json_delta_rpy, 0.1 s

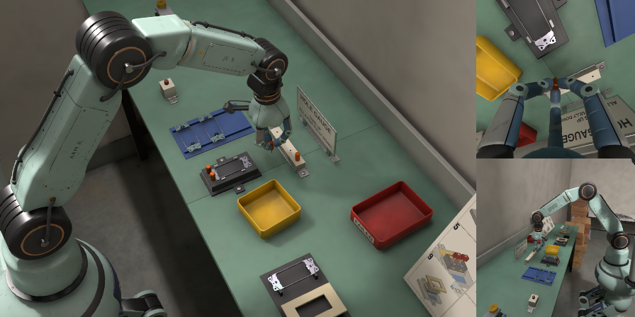R 514 61 933, 2 0 -100, 88 48 1, 8, tips 0 -13 146, 10 6 147, -10 6 147. Base. Camera 108 -754 1940, 24 61 -76, 89 -45 -8

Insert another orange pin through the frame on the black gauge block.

{"arm": {"position": {"x": -16.5, "y": 1.7, "z": -0.9}, "grip": 0.00}}
